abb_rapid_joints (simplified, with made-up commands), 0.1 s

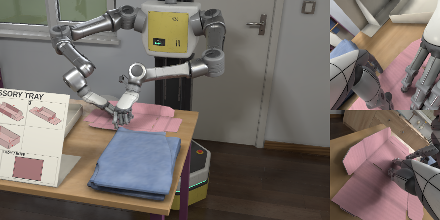R joints 62 58 -72 95 112 -51 -55, 628 -201 -16, 1 3 -100, 0 100 3, 40, tips 30 104 101, 29 155 105, 13 166 109, -19 156 105. L joints 71 22 -77 86 43 -68 68, 704 -73 15, -6 2 -100, -96 29 7, 33, tips 15 -19 122, 15 -91 125, 7 -47 81, -11 -44 72. Torso joints 657. Base. Camera 2023 365 716, -89 -18 -41, -20 98 1
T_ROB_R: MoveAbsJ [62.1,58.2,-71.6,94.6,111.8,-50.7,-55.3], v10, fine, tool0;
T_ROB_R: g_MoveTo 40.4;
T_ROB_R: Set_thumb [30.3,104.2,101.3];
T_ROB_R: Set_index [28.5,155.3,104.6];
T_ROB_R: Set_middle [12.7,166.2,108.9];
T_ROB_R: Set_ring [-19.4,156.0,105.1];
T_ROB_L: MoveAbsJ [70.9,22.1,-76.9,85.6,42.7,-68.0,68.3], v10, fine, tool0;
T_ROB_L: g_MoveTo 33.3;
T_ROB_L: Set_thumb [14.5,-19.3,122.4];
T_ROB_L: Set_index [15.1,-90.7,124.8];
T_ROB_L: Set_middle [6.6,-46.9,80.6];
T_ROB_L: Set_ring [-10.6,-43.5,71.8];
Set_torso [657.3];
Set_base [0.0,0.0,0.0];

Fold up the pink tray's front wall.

T_ROB_R: MoveAbsJ [63.5,57.8,-75.0,95.8,107.2,-50.7,-50.5], v150, fine, tool0;
T_ROB_R: g_MoveTo 25.3;
T_ROB_R: Set_thumb [29.9,101.8,103.9];
T_ROB_R: Set_index [28.6,155.2,104.7];
T_ROB_R: Set_middle [5.2,138.0,132.1];
T_ROB_R: Set_ring [-19.5,156.0,105.0];
T_ROB_L: MoveAbsJ [71.5,22.6,-76.3,87.4,43.7,-69.4,68.3], v80, fine, tool0;
T_ROB_L: g_MoveTo 17.6;
T_ROB_L: Set_thumb [14.9,-19.1,122.4];
T_ROB_L: Set_index [18.1,-69.8,120.3];
T_ROB_L: Set_middle [6.6,-46.6,80.6];
T_ROB_L: Set_ring [-10.9,-43.5,71.2];
Set_torso [656.5];
Set_base [-0.1,0.1,0.0];
